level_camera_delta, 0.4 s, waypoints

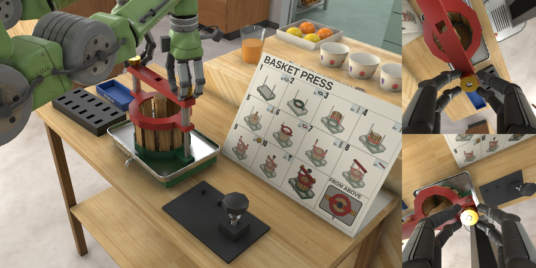R -35 475 842, -1 100 -1, 38 0 -92, 28, tips 19 -22 147, 18 23 146, -18 22 146, -18 -22 147. L -174 475 1006, 0 100 -1, -97 0 -23, 28, tips 19 22 146, 18 -22 146, -18 -22 147, -18 22 146. Base. Camera 728, 0 58 81, 100 -1 0

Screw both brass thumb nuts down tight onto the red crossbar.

R500500500500501500481t500509499i500491499m500491499r500509499 L500500500500500500501t500500500i500500500m500500500r500500500 B500500500
